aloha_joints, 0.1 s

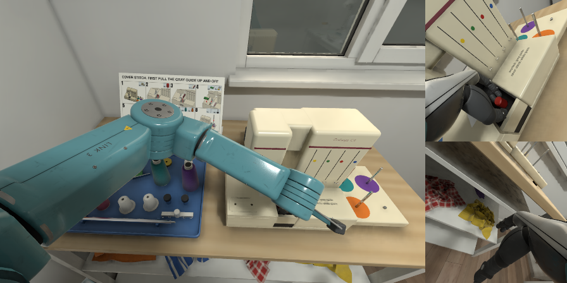R joints -23 37 1 113 20 -43 20, 340 -361 679, 0 0 -100, 100 0 0, 96, tips 15 -12 123, 21 106 124, 4 106 125. L joints 90 4 -102 99 43 -85 100, 474 -51 868, 0 2 -100, -100 2 0, 26, tips 16 -24 124, 23 -66 124, 6 -64 124. Torso joints 275. Base. Head 22 42. Camera 157 32 1337, 69 28 -67, 38 -93 0
[1.576, 0.078, -1.783, 1.724, 0.748, -1.481, 1.746, 0.27, 0.016, -0.024, 0.124, 0.023, -0.066, 0.124, 0.006, -0.064, 0.124, -0.401, 0.651, 0.017, 1.980, 0.355, -0.743, 0.344, 1.00, 0.015, -0.012, 0.123, 0.021, 0.106, 0.124, 0.004, 0.106, 0.125, 0.275, 0.000, 0.000, 0.000, 0.386, 0.730]

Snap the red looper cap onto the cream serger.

[1.577, 0.077, -1.780, 1.710, 0.752, -1.475, 1.736, 0.37, 0.016, -0.025, 0.124, 0.024, -0.075, 0.125, 0.006, -0.076, 0.125, -0.397, 0.651, 0.015, 1.977, 0.357, -0.743, 0.343, 1.00, 0.015, -0.012, 0.123, 0.021, 0.106, 0.124, 0.004, 0.106, 0.125, 0.274, 0.000, 0.000, 0.000, 0.385, 0.730]
